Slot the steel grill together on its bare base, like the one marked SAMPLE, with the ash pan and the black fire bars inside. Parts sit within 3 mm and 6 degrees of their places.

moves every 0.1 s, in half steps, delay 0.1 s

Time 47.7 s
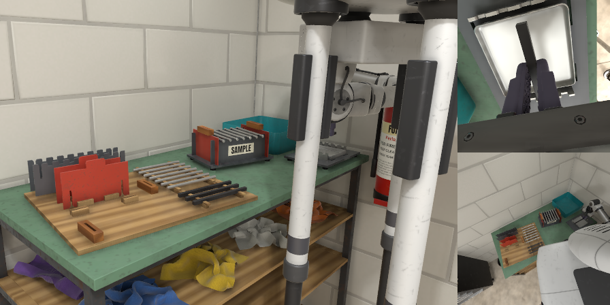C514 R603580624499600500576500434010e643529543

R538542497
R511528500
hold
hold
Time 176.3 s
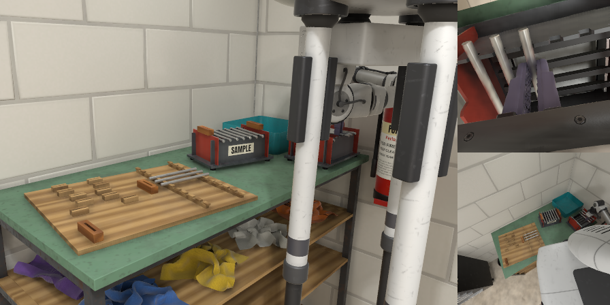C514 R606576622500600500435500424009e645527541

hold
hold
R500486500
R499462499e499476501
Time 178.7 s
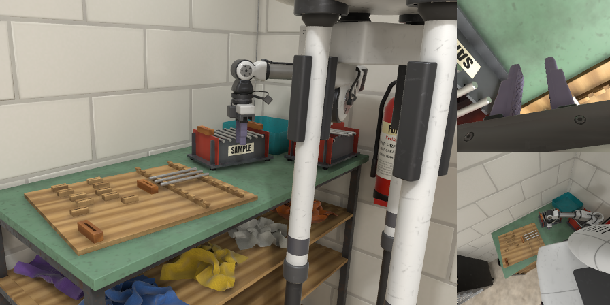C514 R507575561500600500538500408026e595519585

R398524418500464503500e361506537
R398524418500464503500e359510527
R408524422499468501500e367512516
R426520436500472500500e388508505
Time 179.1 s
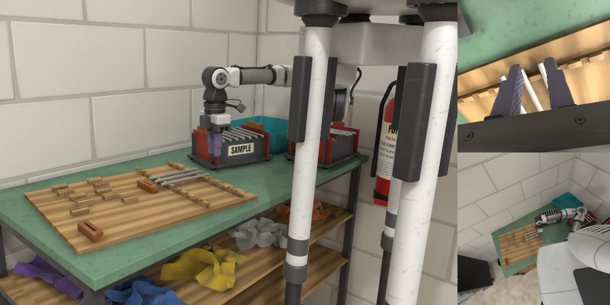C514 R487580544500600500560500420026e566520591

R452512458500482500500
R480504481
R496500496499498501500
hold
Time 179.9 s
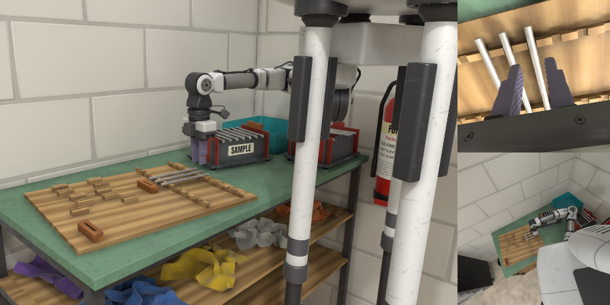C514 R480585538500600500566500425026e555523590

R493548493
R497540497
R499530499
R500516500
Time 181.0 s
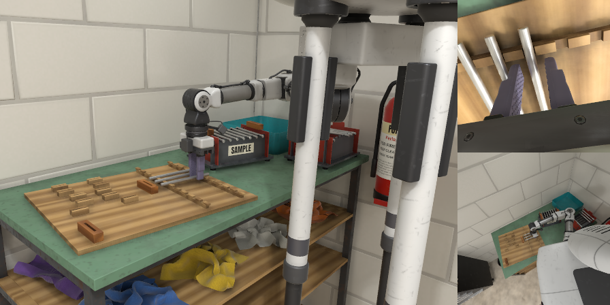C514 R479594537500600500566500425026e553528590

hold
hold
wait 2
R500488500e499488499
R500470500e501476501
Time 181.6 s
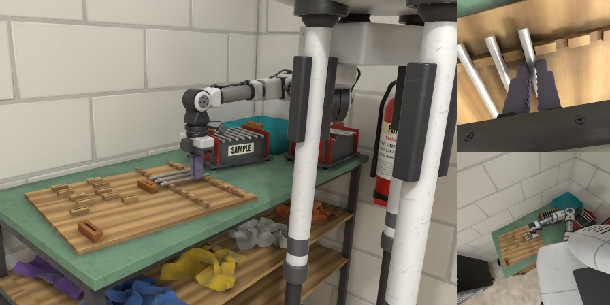C514 R479594537500600500566500425009e553528590

R506454505500502500500
R516448515500506500500
R538448533500514500500
R563450556500524500500
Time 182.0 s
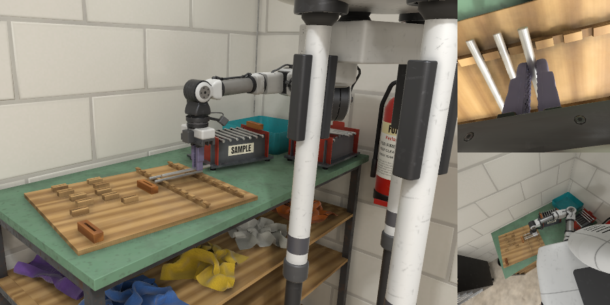C514 R481585539500600500564500423009e559522591

R583450570500530500500e627474493
R592446575500532500500e635472482
R594444575500534500500e635476470
R593442573500534500500e629480462
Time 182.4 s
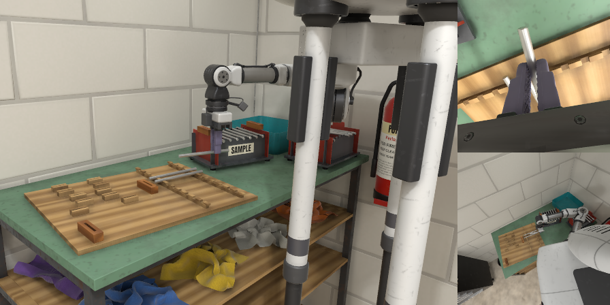C514 R498574553499600500547500412009e585518588

R594442572499534499500e623480454
R596442571499532499500
R598452570501534499500
R603470572501536499500
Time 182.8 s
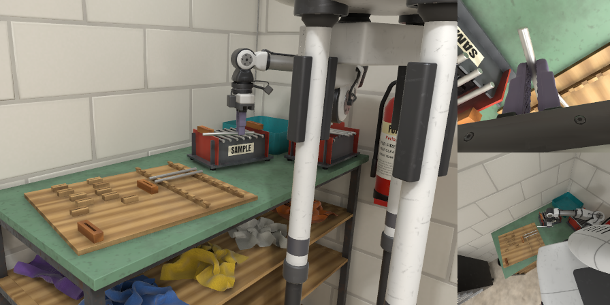C514 R517562568499600499525500403009e610515577

R606488574500536500500e600508429
R610496573500536500500
R611500571501538499500e581486420
R611500569501538499500e567472420
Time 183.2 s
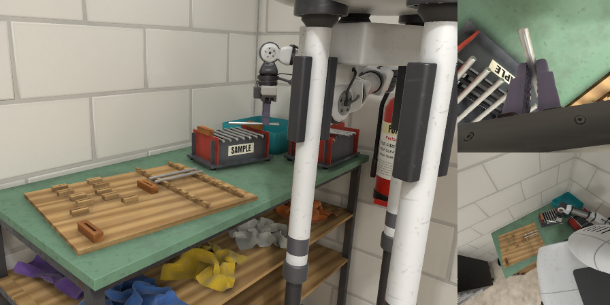C514 R539560583499600500499500400009e629516562

R614500569500538500500e558480423
R614498566500536500500e547500435
R615500564500536500500e541508442
R615502561501536499500e532510451
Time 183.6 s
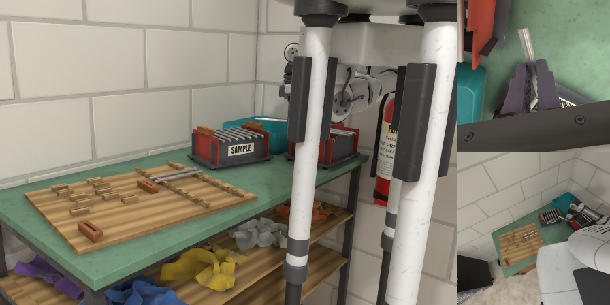C514 R562560597499600500473500404009e639514548

R617508560501538499500e528512455
R616520557501536499500e523514461
R613530554500536500500e517516470
R609532550500534500500e513518477
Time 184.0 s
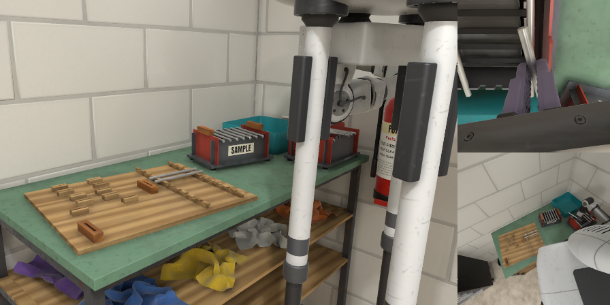C514 R583562608500600500452500412009e643516542

R588534541501528499500e509516484
R553540525501516499500
R522534512501506499500
R507518504
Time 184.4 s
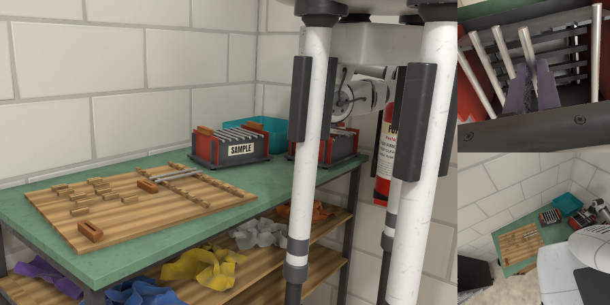C514 R600569617500600500436500423009e646520538

hold
hold
hold
R497506500
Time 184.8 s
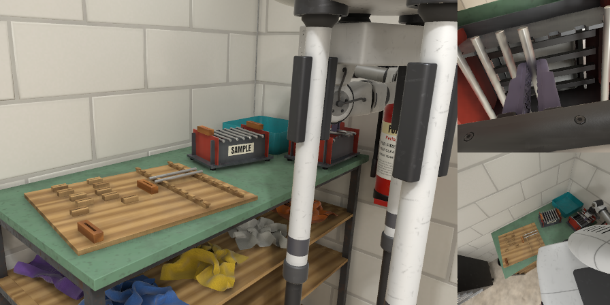C514 R601571617500600500435500424009e646521538

R497512500
R499516501
R499516501
R500516500
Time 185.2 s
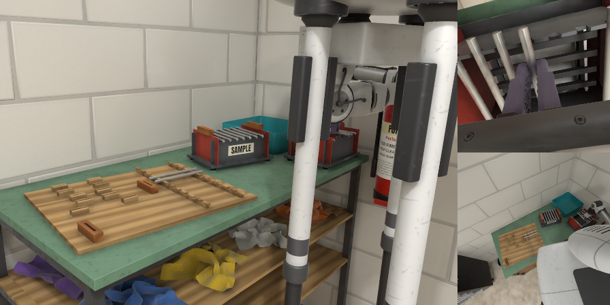C514 R601574617500600500435500424009e646523538

R500514500
R500508500
hold
hold
R500504500499500501510
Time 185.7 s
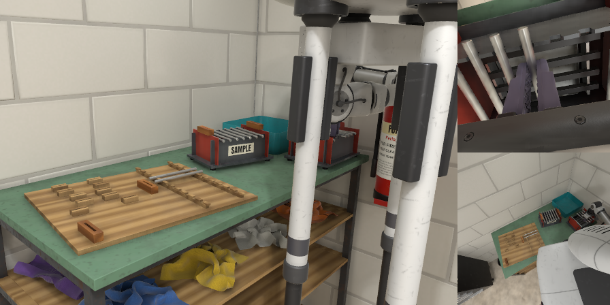C514 R601576617500600500435500424009e646524538

R500504500499500501507
hold
hold
hold
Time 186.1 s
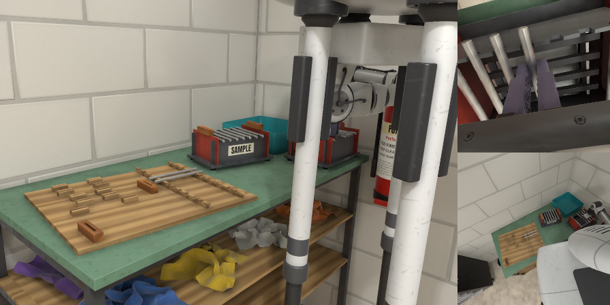C514 R601576617500600500435500424019e646524538

hold
R500486500
R499462499
R487444493501498499510e499468499
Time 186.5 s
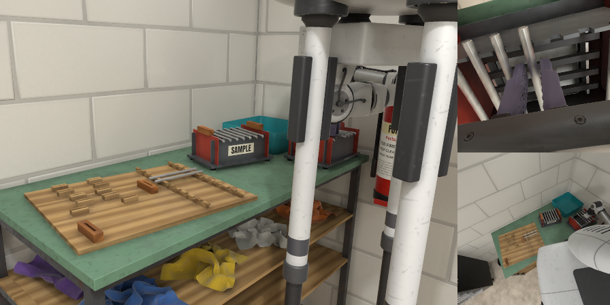C514 R601573617499600500435499424016e646523538

R470438483501492499500e496462502
R442444468500482500500e496464502
R414456452499472501500e492478512
R393474441500464500500e491484516
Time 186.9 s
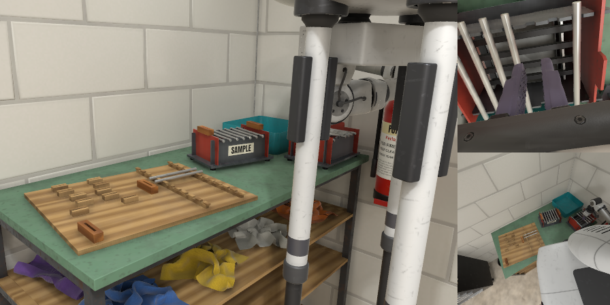C514 R593563612500600500442500419025e645517539

R386490437500462500500e484494529
R386500437500464500500e481496535
R385508436499464501500e475498545
R386516437499464501500e468498552
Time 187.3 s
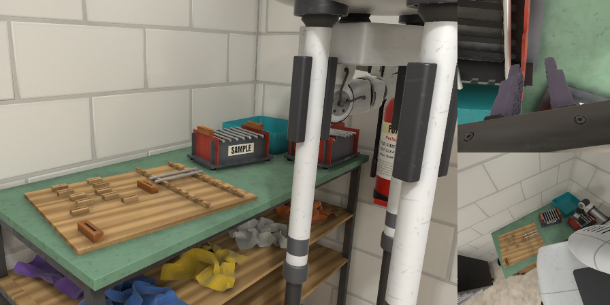C514 R570561599500600501465501406026e642515543

R386522437499462501500e462506561
R386526437499462501500e453506568
R386526437499464501500e440504575
R388526438500464500500e432500579
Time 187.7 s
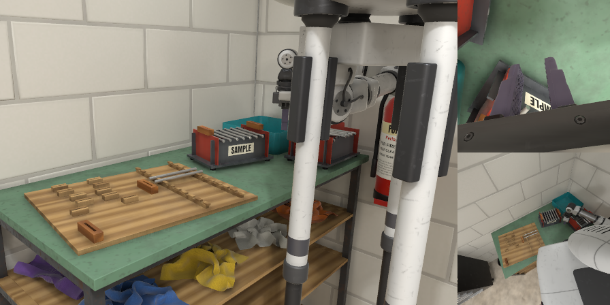C514 R544566584500600500494500400026e631515559

R388524438500464500500e421502582
R386524437499464501500e406504582
R386524437499464501500e396500578
R386526437499464501500
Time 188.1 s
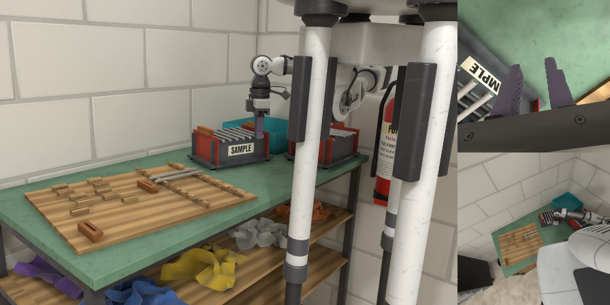C514 R524570573500600500516500401026e618515572

R388524438500464500500
R388524438501464501500
R388524438501462501500e361504545
R386524437499464501500e357504533
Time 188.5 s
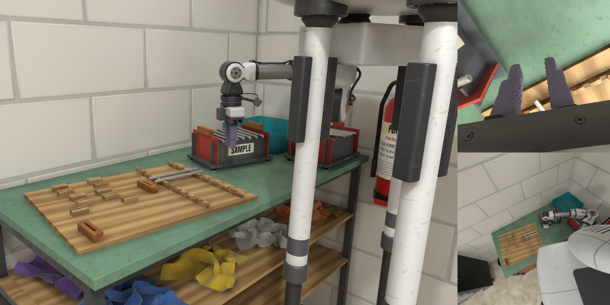C514 R499576558500600500544500410026e584517588

R388524438499464501500e355508520
R399522444499468501500
R421518456500472500500
R450512472501482501500
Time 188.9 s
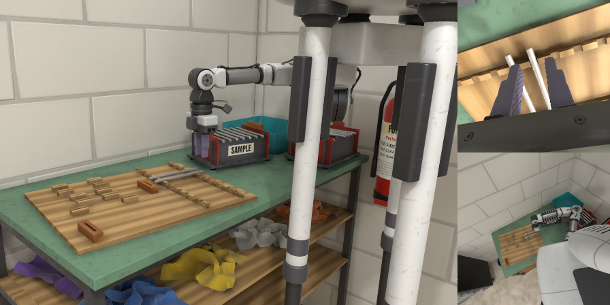C514 R479581546501600500563499423026e558519590

R478506488500492503500
R494500497
hold
R500500500500500500500
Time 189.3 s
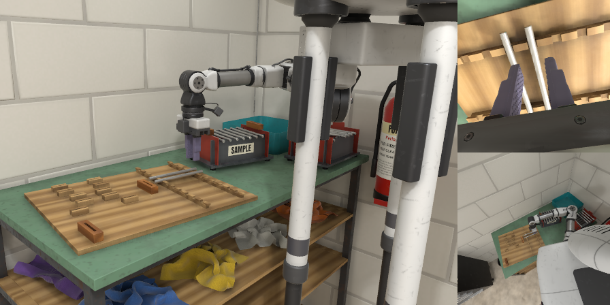C514 R476581545499600500566500425026e555520590

R499510499
R493526496
R490542493e486518500
R493550493e489518500
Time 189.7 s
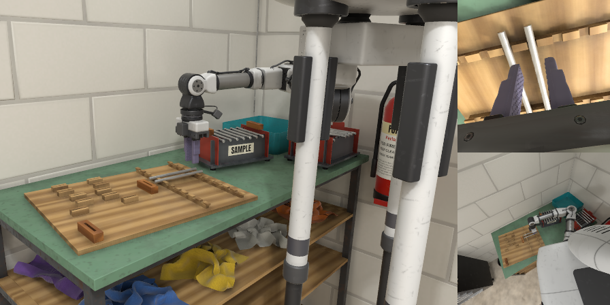C514 R475586544500600500566500425026e553522590

R496544496
R499534499
R499522499
hold
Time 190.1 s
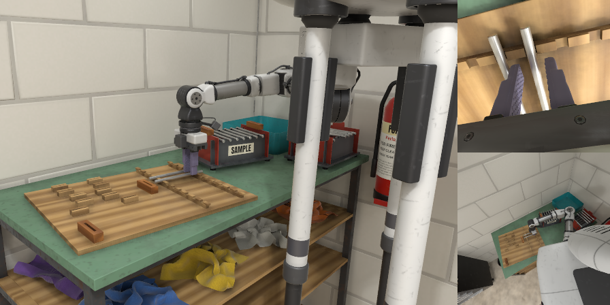C514 R474593543500600500566500425026e552525590

hold
hold
R501500501500500500474
hold
R500500500
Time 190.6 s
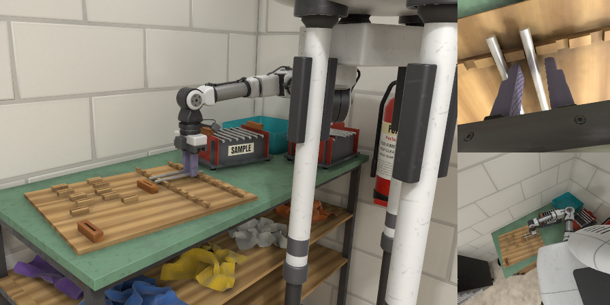C514 R474594543500600500566500425025e552525590

hold
hold
hold
R500488500
R500470500
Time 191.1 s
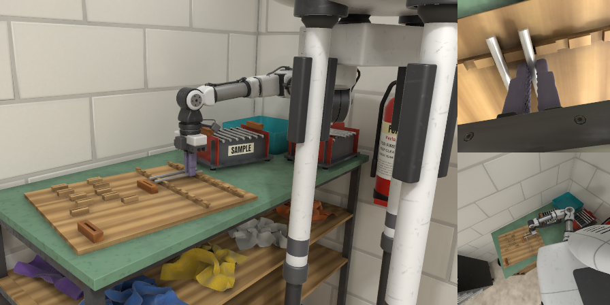C514 R474594543500600500566500425009e552526590

R507456504500502500500
R516448509500504500500
R539448523500512500500e552470503
R568452539500524500500e589470501
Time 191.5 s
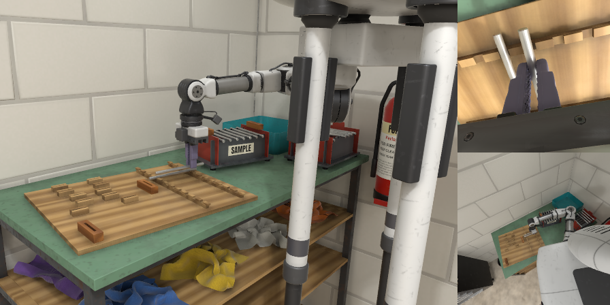C514 R475586544500600500565500424009e554522590

R589452551500532500500e619470496
R598450556500534500500e628474486
R601446556499534499500e632474476
R601446556499534499500e631478466
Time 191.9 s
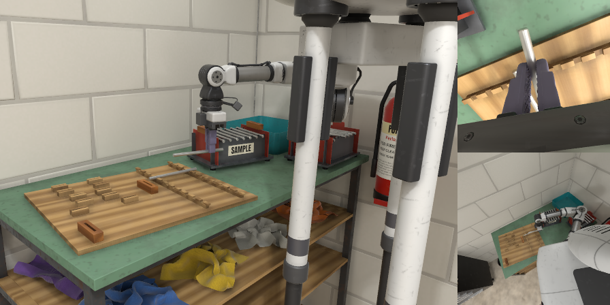C514 R494575555499600500547501411009e582515588

R601444556500534500500e626480456
R601444556500532500500e621480447
R602450558499534499500
R607464559500536497500
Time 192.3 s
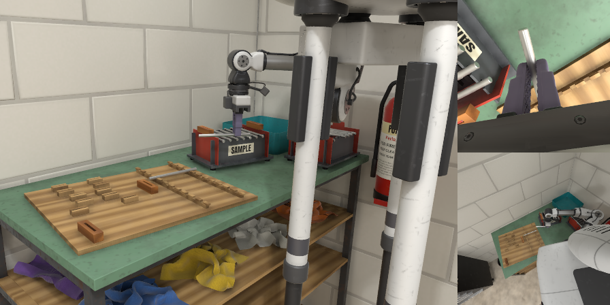C514 R512565566499600500527500404009e602512581

R609478559501536499500
R611492560500536500500e597512423
R612498562500538500500e588512421
R612500562500538500500e577512421
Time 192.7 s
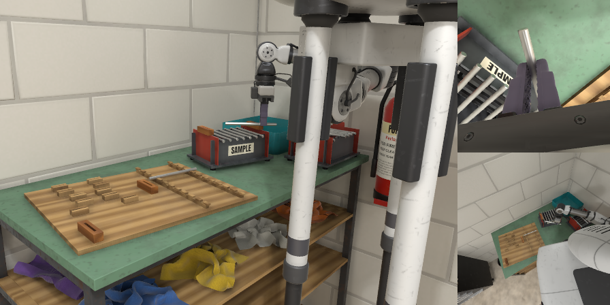C514 R537560580499600500499500400009e628514563

R614500560501538499500e566514424
R614500560500538500500e553510429
R614500560500538500500e545510435
R614500560500536500500e535506442
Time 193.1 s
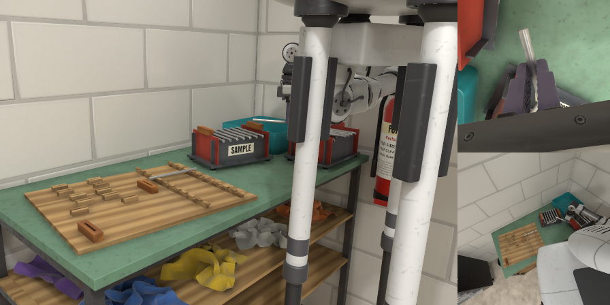C514 R560560592499600500472500404009e640516548

R614504557501536499500
R614508557501536499500
R608520555501536499500e520514464
R601536551500534500500e515516473
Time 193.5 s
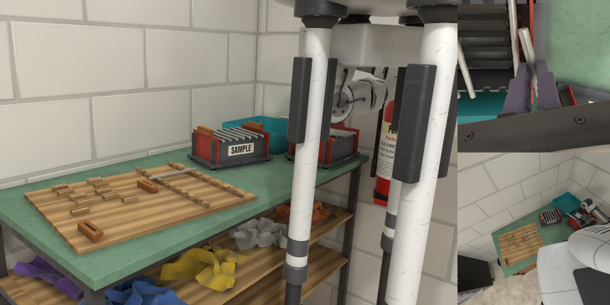C514 R580561603499600500451500413009e644518541

R579544541501526499500e511518483
R546548524501516499500e505524491
R517538511e501518499
hold
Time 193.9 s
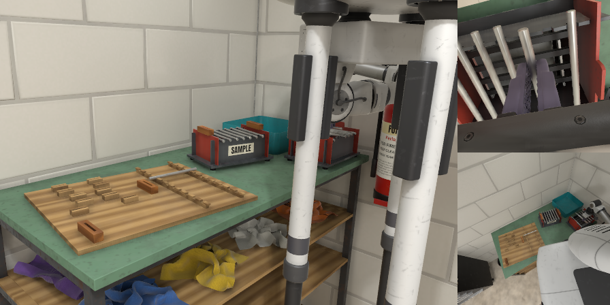C514 R596569611500600500435500424009e647522537

R499502501
hold
hold
R500506500
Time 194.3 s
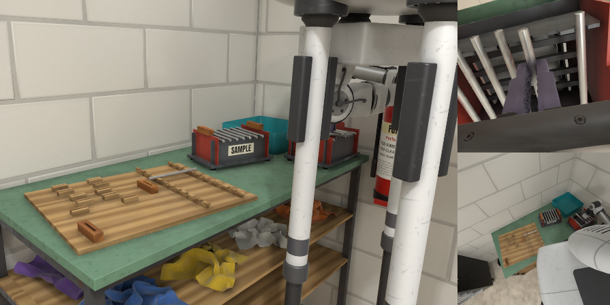C514 R597571612500600500435500424009e647523536

R500514500
R500518500
R500516500
R500514500
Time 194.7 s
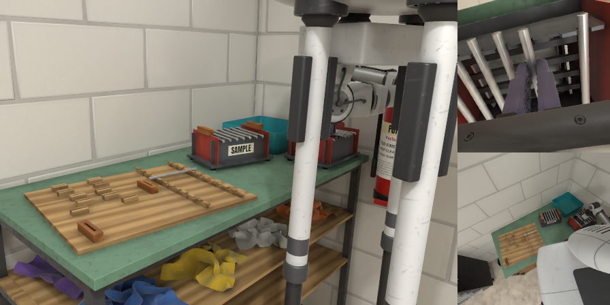C514 R597574612500600500435500424009e647525536

R500514500
hold
hold
R500502500499500501510
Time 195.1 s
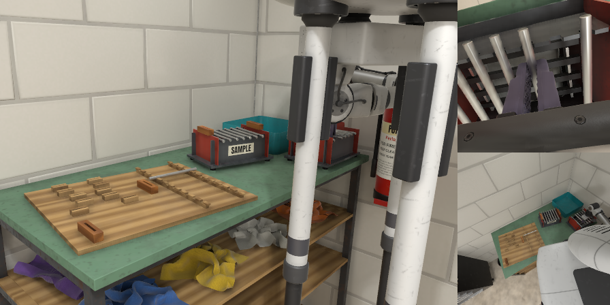C514 R597576612500600501435500424009e647526536

R500502500499500501507
hold
hold
hold
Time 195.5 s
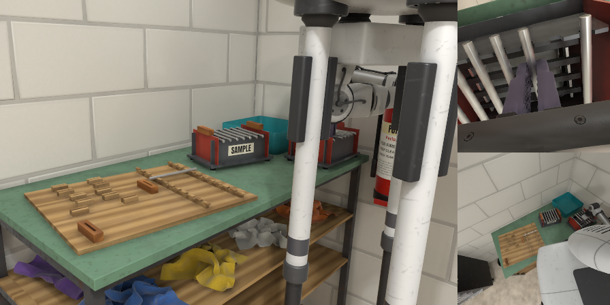C514 R597576612499600500435500424012e647526536

hold
R500496500
R500476500
R496454499501500499510
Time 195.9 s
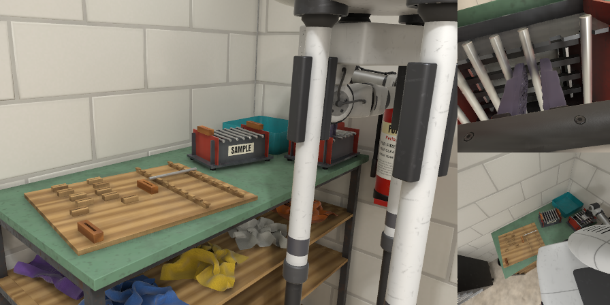C514 R597576612499600500435499424016e647527536

R477440489501494499500e497464503
R454440479500486500500e493464510
R424450464499474501500e488474522
R398466454499466501500e485478527
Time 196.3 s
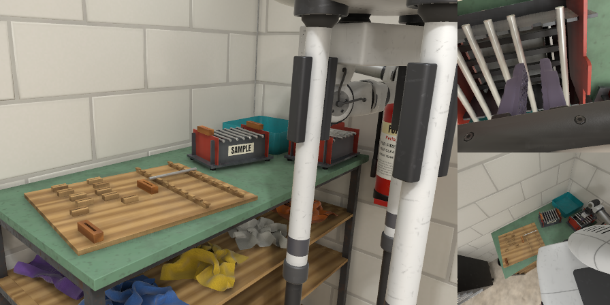C514 R588563608500600500443500418016e645520538

R384482446500462500500
R379492444500462500500
R379498444500462500500e468496558
R381500446499462501500e458492565
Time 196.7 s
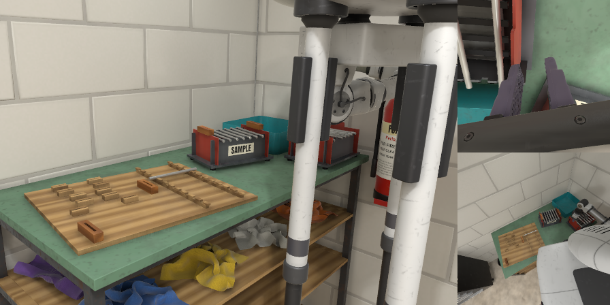C514 R567560598500600501463501407026e642518545

R379500444499462501500e447484571
R379500444500462500500
R381500446500462500500
R381498446499460501500e416488580
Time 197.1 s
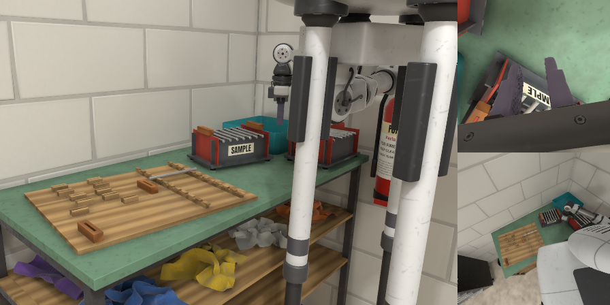C514 R543560586500600501490501401026e631515559

R381498446499460501500e405482578
R381500446500462500500e393482576
R379500444500462500500e383486572
R379500444499462501500e379486562
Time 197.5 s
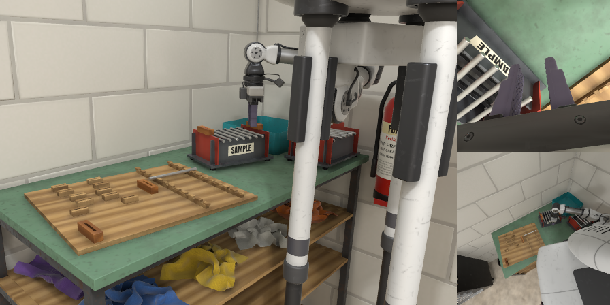C514 R519560574500600500517500401026e612511575

R381500446499462501500
R382504447499462501500
R388526450501464501500
R397554452501468501500e381522525
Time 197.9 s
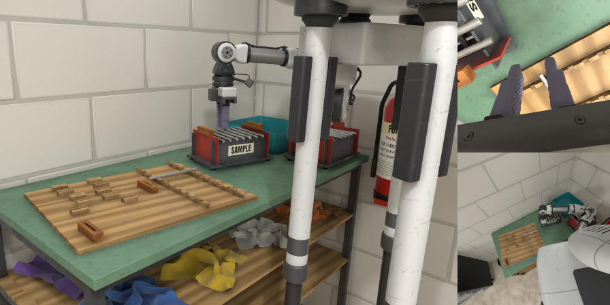C514 R495561563500600500543500410026e585509586

R405576458500470503500e390528515
R412582462499470501500
R428574468500476500500
R445558476500482500500
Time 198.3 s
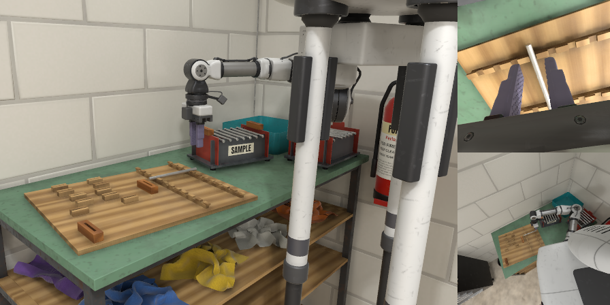C514 R476576554500600499562499421026e562515590

R470532488500490503500
R490512496
hold
R501500501500500500500
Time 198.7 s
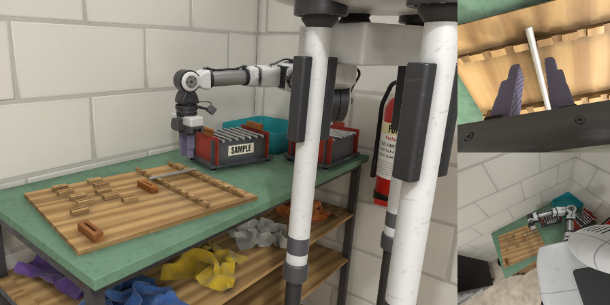C514 R471581551500600500566500425026e553520590

R500502500
R494518495
R490534490
R490546490e484516499
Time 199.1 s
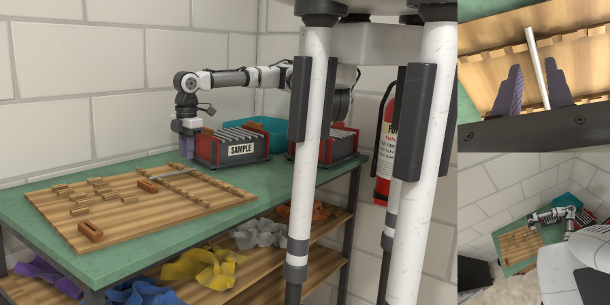C514 R470585550500600500566500425026e551522590

R494548495
R497540497
R499530499
R500516500
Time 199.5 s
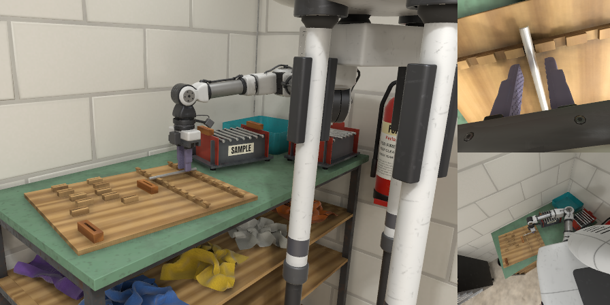C514 R469593549500600500566500425026e550525590

hold
hold
R500500500500500500474
hold
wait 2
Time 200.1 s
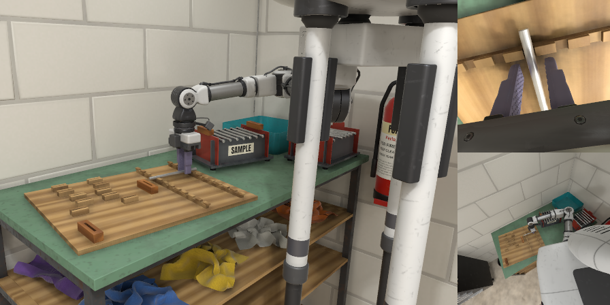C514 R469594549500600500566500425026e550526590

hold
hold
R500496500
R500478500
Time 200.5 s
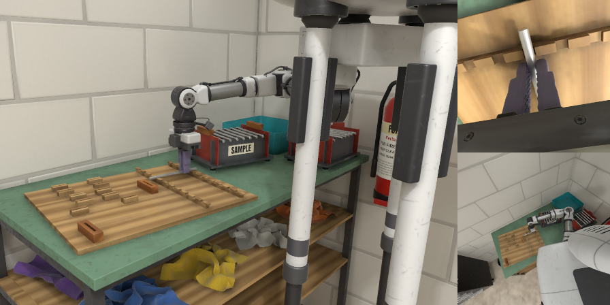C514 R469594549500600500566500425009e550526590

R504458501
R514446505500504500500
R529444513500510500500e538466503
R560440526500520500500e574464503
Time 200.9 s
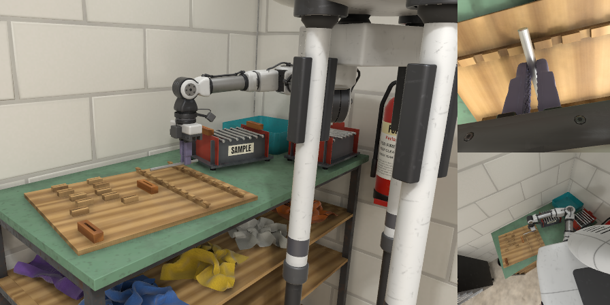C514 R472584551500600500564500423009e554521590

R589436540500530500500e608462499
R605434546500536500500e626466492
R608432549500536500500e632466482
R609432547499536499500e631472472
